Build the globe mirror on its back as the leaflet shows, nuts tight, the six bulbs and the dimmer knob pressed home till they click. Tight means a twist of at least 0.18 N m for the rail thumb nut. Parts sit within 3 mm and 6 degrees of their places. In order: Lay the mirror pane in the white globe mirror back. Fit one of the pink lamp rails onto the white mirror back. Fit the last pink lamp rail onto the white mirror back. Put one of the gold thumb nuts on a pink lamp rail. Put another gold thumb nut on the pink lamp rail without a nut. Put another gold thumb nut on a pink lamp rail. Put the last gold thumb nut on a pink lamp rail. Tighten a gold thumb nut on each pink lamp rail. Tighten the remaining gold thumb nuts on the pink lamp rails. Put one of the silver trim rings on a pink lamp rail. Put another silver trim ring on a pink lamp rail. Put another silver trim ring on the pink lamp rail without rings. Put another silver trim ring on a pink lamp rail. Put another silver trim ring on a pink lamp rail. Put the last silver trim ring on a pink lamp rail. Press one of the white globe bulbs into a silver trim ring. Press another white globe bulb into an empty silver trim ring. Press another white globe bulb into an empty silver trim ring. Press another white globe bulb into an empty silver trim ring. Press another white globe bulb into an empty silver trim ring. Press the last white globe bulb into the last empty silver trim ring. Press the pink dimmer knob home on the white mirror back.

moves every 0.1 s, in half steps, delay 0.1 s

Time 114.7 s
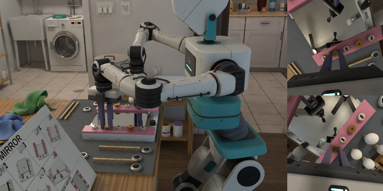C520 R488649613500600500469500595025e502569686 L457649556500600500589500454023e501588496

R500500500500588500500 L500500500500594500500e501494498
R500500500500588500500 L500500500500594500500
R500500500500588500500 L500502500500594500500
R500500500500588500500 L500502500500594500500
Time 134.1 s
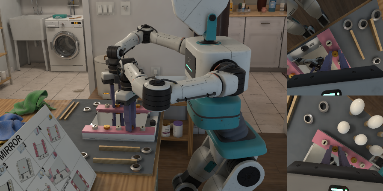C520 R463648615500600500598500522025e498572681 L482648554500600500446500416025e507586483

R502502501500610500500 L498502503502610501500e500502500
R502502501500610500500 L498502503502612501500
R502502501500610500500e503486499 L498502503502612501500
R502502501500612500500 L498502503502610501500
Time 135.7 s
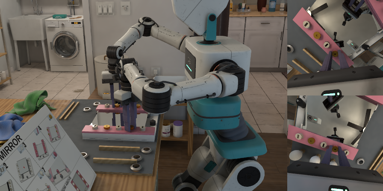C520 R463649616500600500400500499025e500562678 L482649554500600500571500571025e507587483

L500500500
hold
R500500500
hold
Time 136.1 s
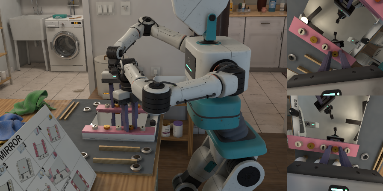C520 R464649616500600500401500511032e500562678 L482649554500600500578500562032e507588483

hold
hold
R500500500500454500500 L500500500500454500500
R500500500500406500500e498510503 L500500500500406500500e501496498
R499500502500390500500 L500502500500390500500
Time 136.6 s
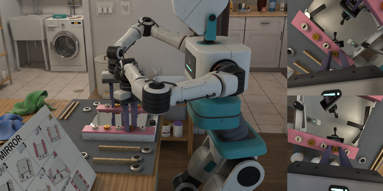C520 R464649615500600500401500486032e500562679 L482649554500600500561500579032e507588483

R498500499500390500500 L500500500500390500500
R500500500500390500500e497510501 L500500500500390500500e501496498
R500500500500388500500 L500500500500388500500
R500500500500388500500 L500500500500388500500
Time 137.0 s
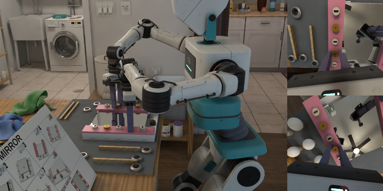C520 R463649616500600500444500417032e499565679 L482649554500600500482500598032e507587483

R500502500500390500500 L500500500500390500500
R500500500500390500500e498512503 L500500500500390500500e501494498
R500500500500390500500 L500500500500388500500
R500500500500390500500 L500500500500388500500
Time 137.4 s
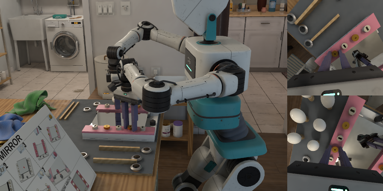C520 R463649615500600500525500403032e499568680 L482649554500600500414500552032e507587483

R500502500500388500500 L500500500500390500500
R500500500500388500500e499506502 L500500500500390500500e502494501
R500500500500390500500 L500500500501390498500
R500500500500390500500 L500500500501390498500
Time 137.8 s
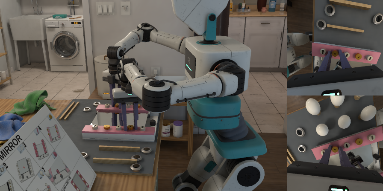C520 R463649616499600500589501455032e498570681 L482649554500600500404500471032e507586483

R500500500501390498500 L500502500500388500500
R500500500501390498500e498506499 L500500500500388500500e500494500
R500500500500388500500 L500500500500390500500
R500500500500388500500 L500500500501390498500
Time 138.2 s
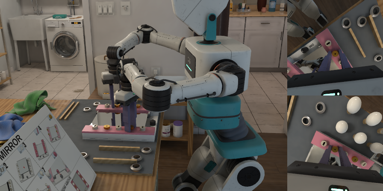C520 R463649616500600500593500536032e498572681 L482649554500600500459500409032e507586483

R500500500500390500500 L500500500501390498500
R500500500500390500500e500504500 L500500500500388500500e498494499
R500500500500390500500 L500500500500388500500
R500500500500388500500 L502500501500390500500
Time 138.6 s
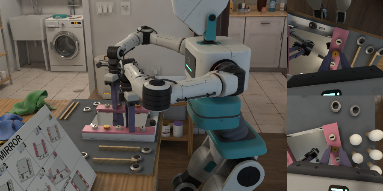C520 R463649616499600500535500594032e498574682 L482649554500600500541500409032e507585483

R500500500501388498500 L500500500501390498500
R500500500500390500500e498502499 L500500500501390498500e503492499
R500500500500398500488 L500500500500396500488
R500500500500434500500 L500498500500434500500
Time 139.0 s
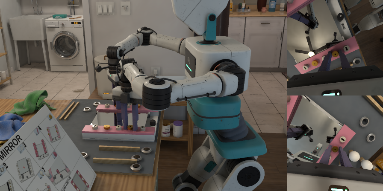C520 R463649615500600500454500589032e498576682 L482649554500600500595500469032e507585483

R500500500500474500500 L500500500500474500500
R500500500
hold
L498500499500500500492
R500500500500500500492
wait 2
R500500500500546500500 L498500499500548500500
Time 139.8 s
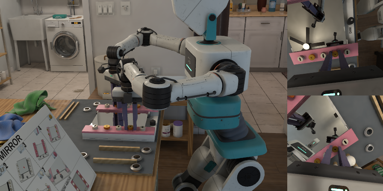C520 R463649616500600500437500578025e498576682 L482649554500600500599500489025e507584483

R500500500500594500500 L498500499500594500500
R500500500500610500500e501490498 L498500499500610500500
R500500500500610500500 L498500499500612500500
R500500500500610500500 L498500499500612500500e500498500
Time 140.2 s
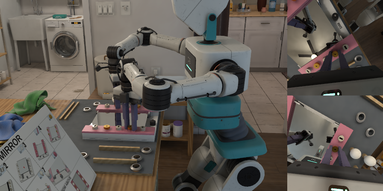C520 R463649616500600500488500599025e498575682 L482649554500600500579500439025e507585483

R500500500500610500500 L497500501502612501500
R500500500500612500500 L497502501502614501500
R500500500500612500500e501488498 L497502501501614503500
R500500500500610500500 L496502502501612503500
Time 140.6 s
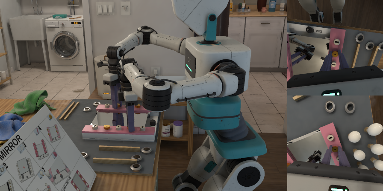C520 R463649615500600500566500575025e498574682 L483649554501600500507500400025e507586483

R500500500500610500500 L496502502502612501500e501496498
R502500501500612500500 L496502502502612501500
R502500501500612500500e500490496 L496502502502612501500
R502500501500610500500 L498502503502614501500
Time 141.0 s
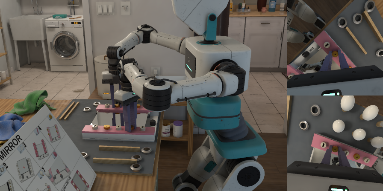C520 R463649615500600500600500501025e498572681 L482649554500600500430500428025e507585483

R502500501500610500500 L498502503502614501500
R502502501500610500500e502486497 L498502503502612501500
R502502501500612500500 L498502503502612501500
R502502501500612500500 L500502504502614501500e500500500
